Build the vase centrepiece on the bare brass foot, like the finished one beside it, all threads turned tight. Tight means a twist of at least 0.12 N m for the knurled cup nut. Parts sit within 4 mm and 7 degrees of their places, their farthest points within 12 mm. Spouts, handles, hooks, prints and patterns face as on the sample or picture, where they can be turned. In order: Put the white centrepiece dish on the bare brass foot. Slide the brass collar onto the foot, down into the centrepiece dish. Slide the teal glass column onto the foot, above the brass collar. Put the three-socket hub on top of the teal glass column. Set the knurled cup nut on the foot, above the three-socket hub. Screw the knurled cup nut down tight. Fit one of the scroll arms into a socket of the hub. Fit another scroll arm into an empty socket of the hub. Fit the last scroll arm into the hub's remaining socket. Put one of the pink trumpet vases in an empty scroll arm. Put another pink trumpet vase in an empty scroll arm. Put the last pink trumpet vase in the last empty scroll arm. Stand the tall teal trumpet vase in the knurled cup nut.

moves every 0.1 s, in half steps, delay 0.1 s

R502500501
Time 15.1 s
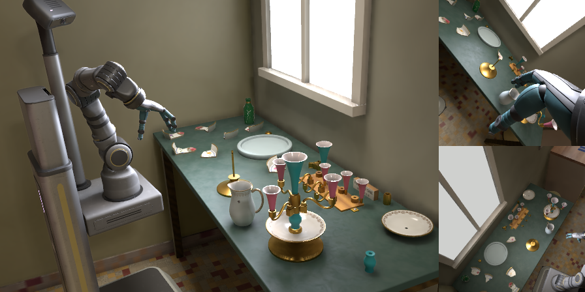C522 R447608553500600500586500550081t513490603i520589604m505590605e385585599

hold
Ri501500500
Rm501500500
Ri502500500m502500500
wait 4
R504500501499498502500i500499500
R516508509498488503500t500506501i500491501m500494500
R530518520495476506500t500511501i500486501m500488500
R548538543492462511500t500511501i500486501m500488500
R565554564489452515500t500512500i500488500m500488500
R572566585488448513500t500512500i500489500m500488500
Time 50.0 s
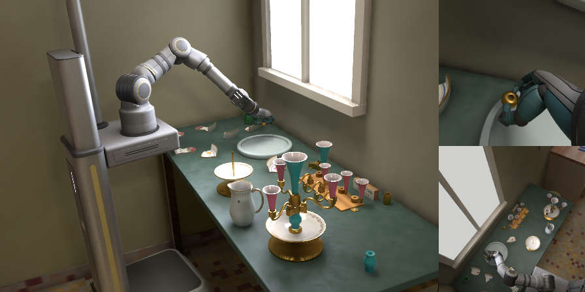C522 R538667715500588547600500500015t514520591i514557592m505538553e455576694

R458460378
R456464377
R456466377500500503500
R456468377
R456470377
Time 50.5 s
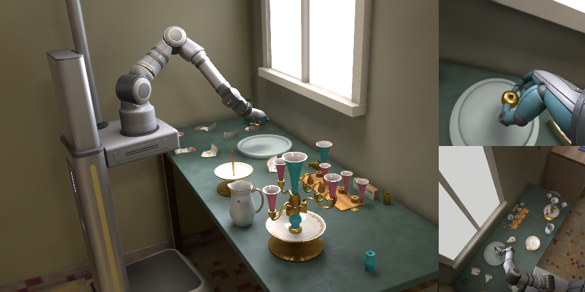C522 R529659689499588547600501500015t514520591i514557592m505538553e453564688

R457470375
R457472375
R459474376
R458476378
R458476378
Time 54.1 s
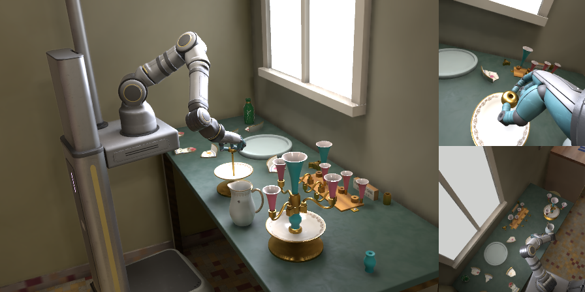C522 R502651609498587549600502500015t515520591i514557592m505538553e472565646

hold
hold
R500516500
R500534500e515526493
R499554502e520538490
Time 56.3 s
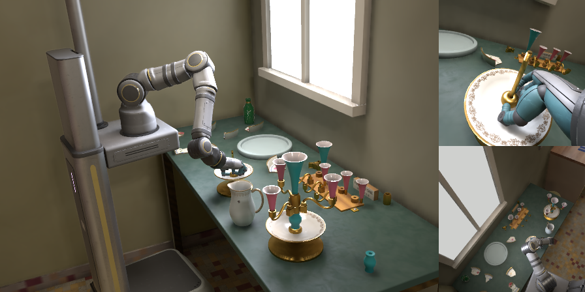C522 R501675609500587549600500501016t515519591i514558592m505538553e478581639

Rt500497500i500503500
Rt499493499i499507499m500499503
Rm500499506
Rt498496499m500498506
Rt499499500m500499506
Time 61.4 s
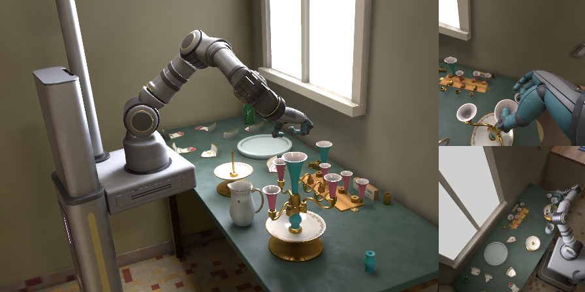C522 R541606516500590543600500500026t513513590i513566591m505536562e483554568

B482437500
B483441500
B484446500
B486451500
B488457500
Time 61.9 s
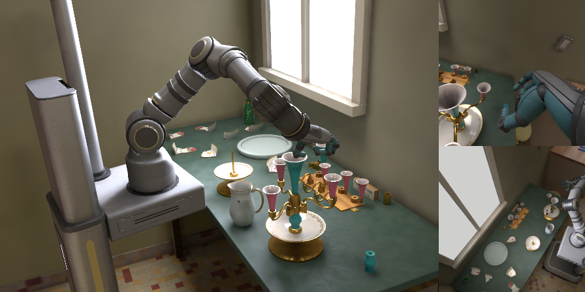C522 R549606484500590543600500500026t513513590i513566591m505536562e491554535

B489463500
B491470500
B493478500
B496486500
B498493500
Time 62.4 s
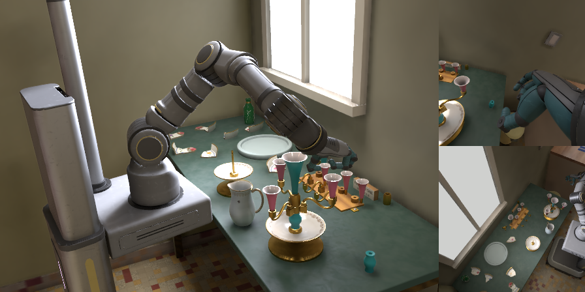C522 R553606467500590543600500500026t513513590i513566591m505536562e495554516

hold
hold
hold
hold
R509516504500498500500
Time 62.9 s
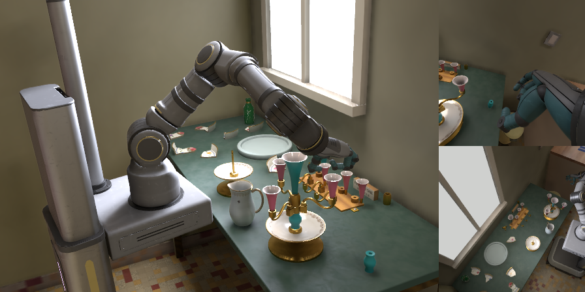C522 R553606467500590543600500500026t513513590i513566591m505536562e496554515

R519534511500494500500
R533560516497492500500
R544580522497490500500
R554596524496488499500e540550497
R558604525497488500500e542560493
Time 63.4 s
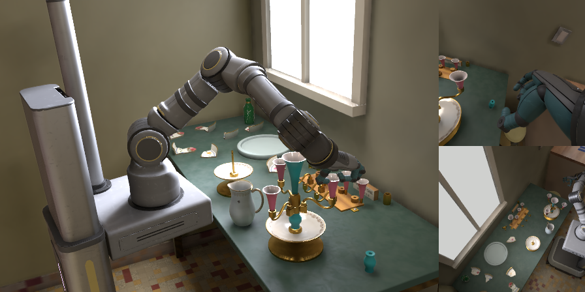C522 R559617470498591542600500505026t513513590i513566591m505536562e499557514

R562608528497488500500e542564493
R560608529498488499500e536564491
R559608531497488498500e533566492
R558608532497490498500e530568490
R556608536496490499500e527572493
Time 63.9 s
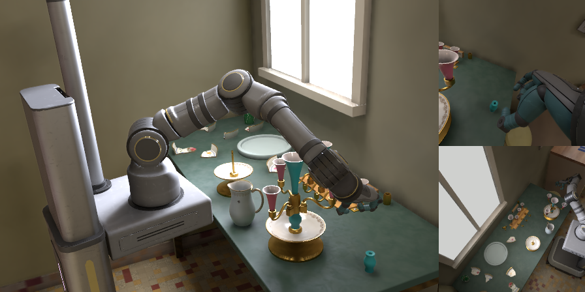C522 R572640476494591540599500515026t513513590i513566591m505536562e508571512

R553608536496488499500
R549604535497488498500
R541598532497488498500
R528580526498490499500
R517560517498492499500
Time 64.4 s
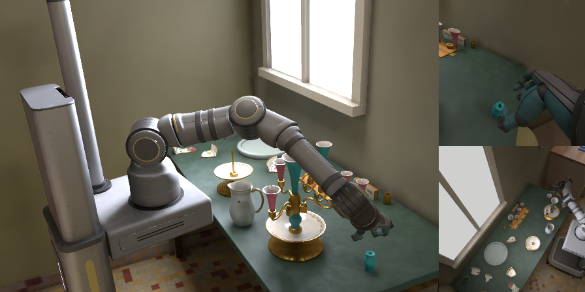C522 R582663483491592537597500524026t513513590i513566591m505536562e513587509

R509534509
R502516504
hold
hold
hold
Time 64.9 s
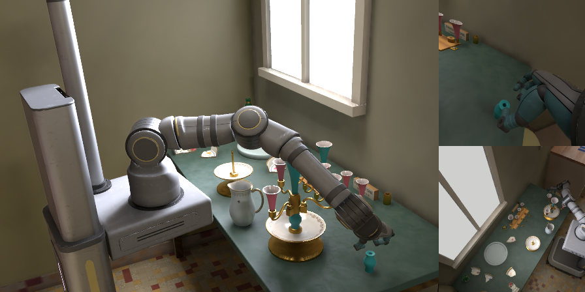C522 R584669485490593536596500526026t513513590i513566591m505536562e513593507

hold
Rt501499503i500502504m500500503
Rt501493510i501510511m499503518
Rt503485513i503518513m499523536
Rt500480510i505518509m500544539
Rt500483504i505512503m501548525
Rt498490500m501535508
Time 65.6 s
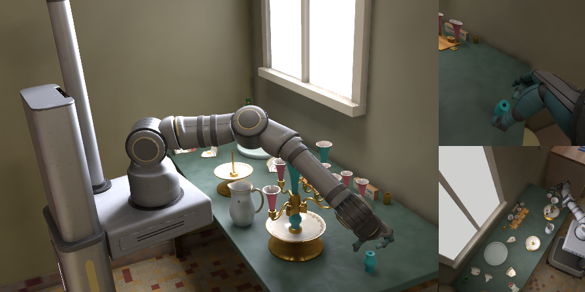C522 R584669485490593536596500526057t515499603i516584605m504554597e513593507

Ri503501500m501517500
Ri502501500
R500502500t499503501i501497501m500498500
R501516498t500509501i500491500m500491499
R501532498t500511501i500488501m500489500
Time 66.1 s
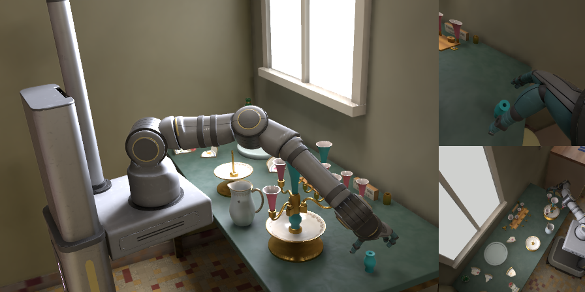C522 R584669485490593536596500526081t513491604i520587605m505587606e514593507

R501546498t500512501i500490500m500489500
R500548500t500511500i500490500m500488500
R498542499t500511500i500491500m500489500
R500530500t500503500i500500499m500499500
R500518500i500501500m500499500
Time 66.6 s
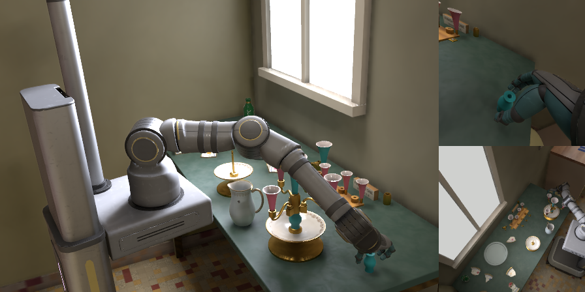C522 R584678484490593536596500526052t513507605i520571606m505571605e514598505

Rt500503500i500498500m500498500e499512504
Ri500496500
Rt500500499i500499500m500498500
Rt500500499i500500499m500499500
Rt500505499i500497499m500496499
Rt500505500i500495500m500495500
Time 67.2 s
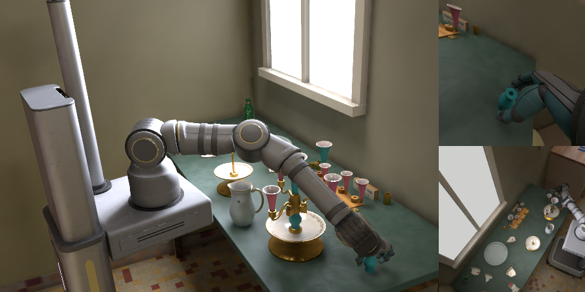C522 R584680484490593536597500526047t513509604i520569605m505568605e514601505

Rt500505500i500495500m500495500
Rt500504500i500496500m500495500
Rt500504500i500496500m500495500
Ri500496500m500495500
Rt499503500i500496500m500495500
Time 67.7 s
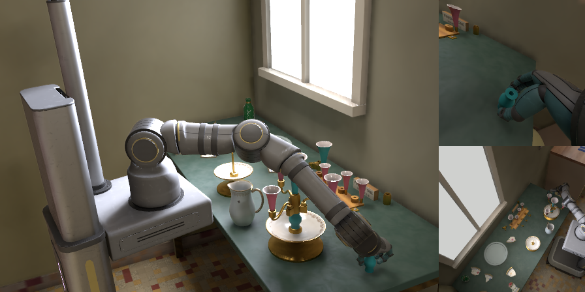C522 R584680484490593536596500526033t513516604i520563605m505561605e514601505

Rt499503500i500496500m500495500
Rt500503500i500496500m500495500
Rt500504500i500496500m500497500
Rt500499500i500496500m500500499
Ri500496500
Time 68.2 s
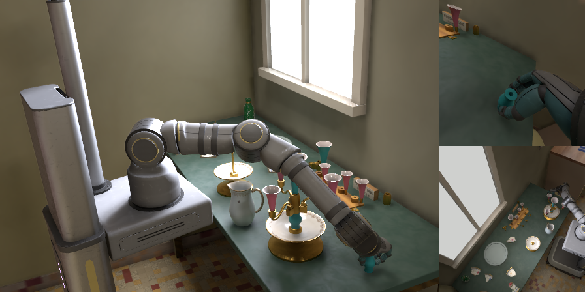C522 R584680484490593536596500526025t513518604i520557605m505556606e514601505

Rt500504499i500499500m500497499
Rt501511498i500499499m500494499
R500498500t501512498i500498499
R500488500
R500478500i499496499m500494498
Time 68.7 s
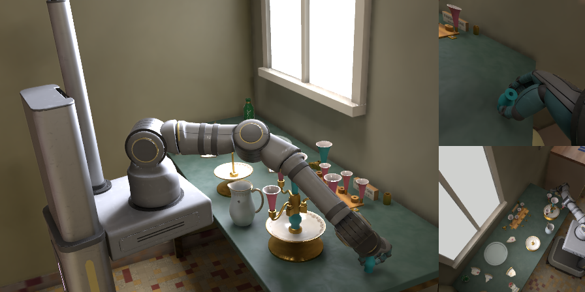C522 R584680484490593536596500526023t513520604i520556605m505555605e514601505

R500470503
R500470503
R500478500t501511498m499493497
R500488500499500502500t501512497i500495499
Rt501513497m500492497
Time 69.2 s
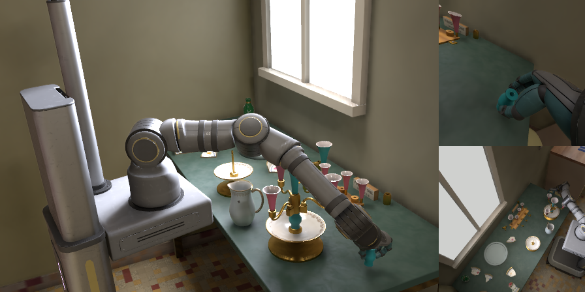C522 R584675484490593536597500526023t513520604i520556605m506555606e514597506

hold
Rt500513497i499495499
hold
R500500500e496482485
Re493470473
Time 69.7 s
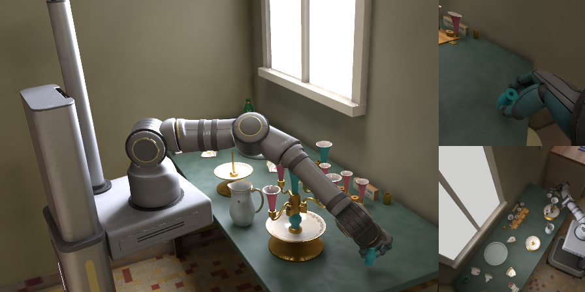C522 R584674484490593536597501526023t513520604i520556605m506555605e514597506

Re489460457
Re487464453
Re484466451
R500498500e482472447
Re478476445
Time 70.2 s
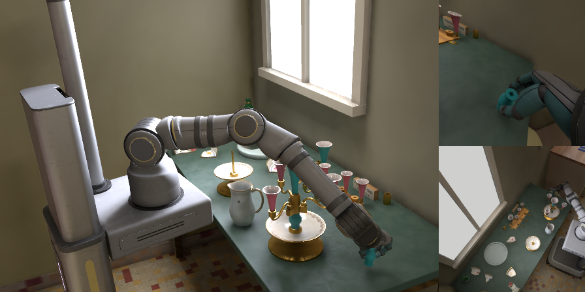C522 R584675484490593536597501526023t513520604i520556605m506555605e512590498

Re477482446
R500492500e478484452
R500474503500502500500e481472469
R500450507
R503420520500504500500
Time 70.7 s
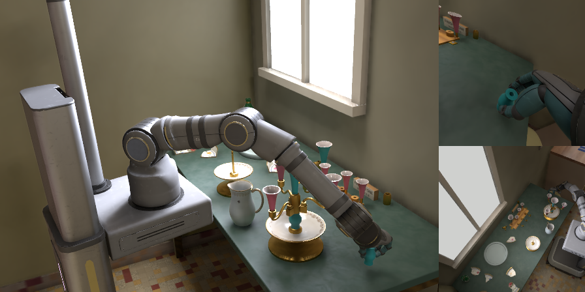C522 R584673484490593536597500526023t513520604i520556605m506555605e507585487

R507402535498506499500
R518396560498508499500
R527404582500508500500
R533416601500510500500
R530428611500510500500
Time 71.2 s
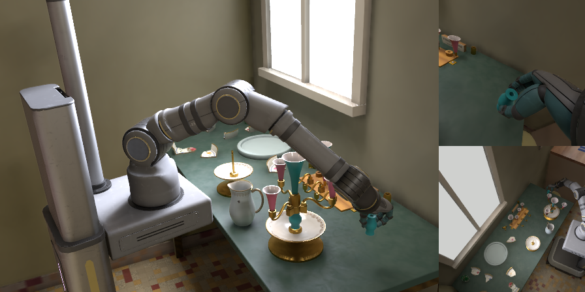C522 R586654493492593536598500521023t513520604i520556605m506555605e504570493

R523436621500508500500
R515444625501508498500
R507450629501508498500
R499456630500508500500
R491462632498508499500
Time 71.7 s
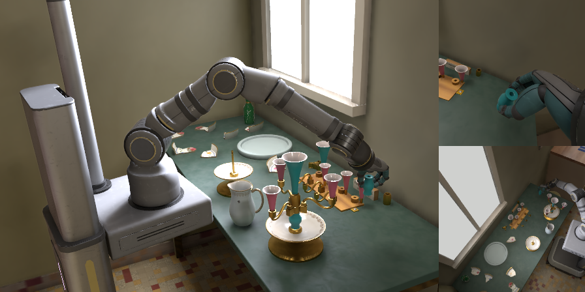C522 R591641519495593536599499514023t513520604i520556605m506555605e501560507

R485468633498510499500
R475472633500510500500
R468476632500508500500
R459478628500508500500
R451482628500508500500
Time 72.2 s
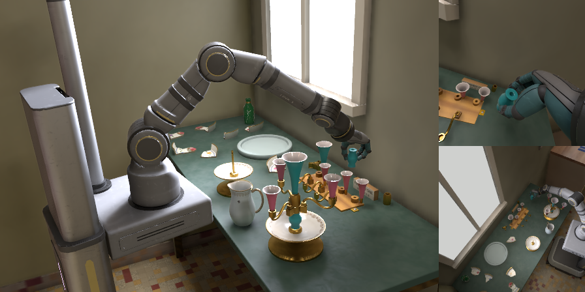C522 R587634548498593536600499508023t513520604i520556605m506555605e494553521

R442484624500510500500t501513497m499491496
R435488621498510499500
R426490615498510499500
R420492610498508499500
R411496606500508500500
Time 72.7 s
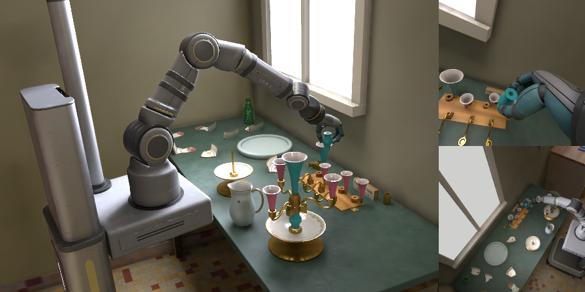C522 R574631575501594535600499501022t513520604i520555605m505554605e483549537

R404498601500508500500
R396500592500510500500
R390502586500510500500e381518575
R383504576500510500500e373526566
R378506569500510500500e367532554
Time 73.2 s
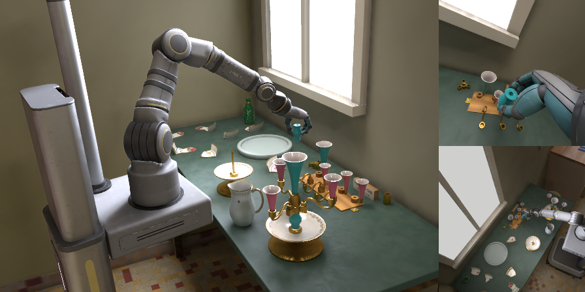C522 R553631595503594535600499494022t514520604i520555605m505554605e463549553

R373508559500510497500e365536540
R370512549498512499500
R368514535498512499500
R368518525500512500500
R372522506500512500500
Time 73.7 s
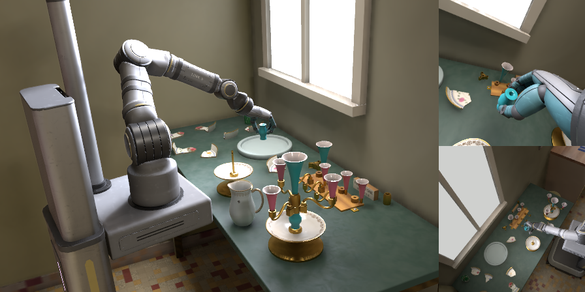C522 R526633608507594534599498485022t514520604i520555605m505554605e433557561

R383526491498512499500t499513497
R411530490498512499500
R441530496498512499500
R470520500
R489510502499504502500
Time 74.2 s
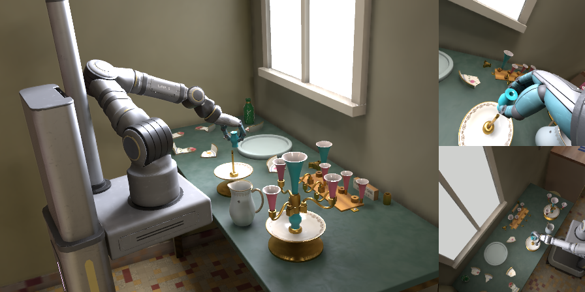C522 R503639607511594532597497476022t513520604i520555605m505554605e411568557

hold
hold
hold
R501504498502500501500
R502508497503500502500
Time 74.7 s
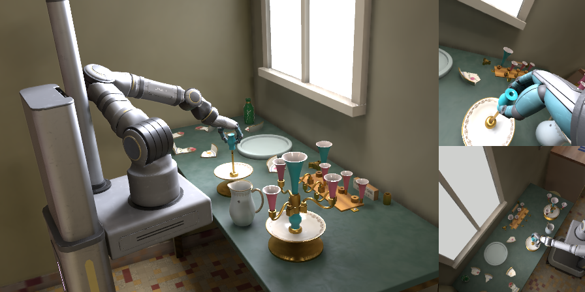C522 R501641608511594532597497474022t513520604i520555605m505554605e409570557

R502510497
R502510497
R501510498502500501500
R503508500
R503504500
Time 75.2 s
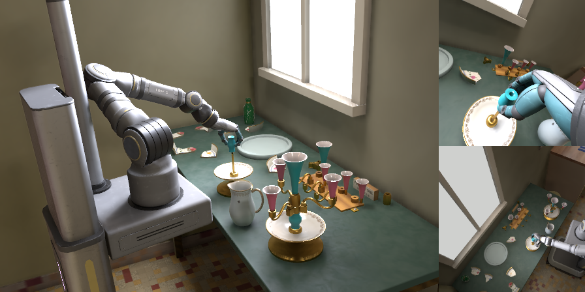C522 R501643608510594533597498474022t513520604i520555605m505554605e410569557

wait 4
R502500497
hold
hold
hold
R503514500
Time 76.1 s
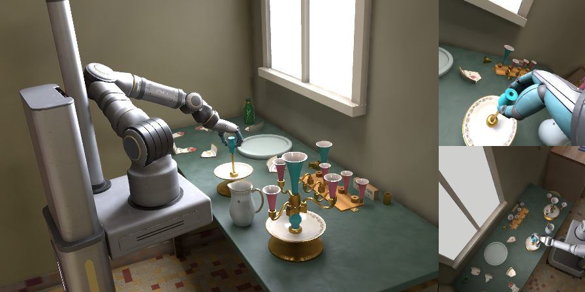C522 R502643607510594534597499474022t513520604i520555605m505554605e410569557

R503530500
R503546500
R501554498
R502558497
R501560498
